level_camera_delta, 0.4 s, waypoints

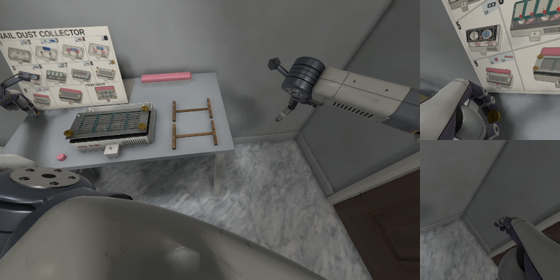R 298 410 421, 1 100 8, 84 -6 54, 96, tips 15 -29 113, 21 122 114, 4 122 115, -12 123 111, -29 119 90. L -732 480 483, 0 100 0, 70 0 -71, 16, tips 15 -30 124, 24 -62 125, 6 -61 125, -10 -42 57, -22 -41 52. Base. Head 23 54. Camera 521, 0 81 58, 100 0 0

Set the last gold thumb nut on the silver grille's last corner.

R500500500t500500500i500500500m500500499r500501500l500500500 L554429488500500500485t502487497i499507498m501506498r500498499l500499500 B500500500
